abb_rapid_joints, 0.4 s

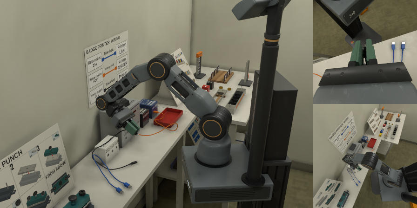R joints 27 42 90 10 105 9, 387 -134 208, -67 52 -52, 62 78 -1, 11. Torso joints 537. Base. Camera 390 1293 978, -6 -91 -41, -100 7 0
MoveAbsJ [27.1,42.4,90.4,9.5,105.2,8.9], vmax, fine, tool0;
g_MoveTo 10.7;
Set_torso [537.1];
Set_base [0.0,0.0,0.0];

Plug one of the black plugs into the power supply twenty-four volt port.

MoveAbsJ [38.7,25.9,97.6,29.2,104.1,30.1], vmax, fine, tool0;
g_MoveTo 0.0;
Set_base [0.2,0.0,0.0];
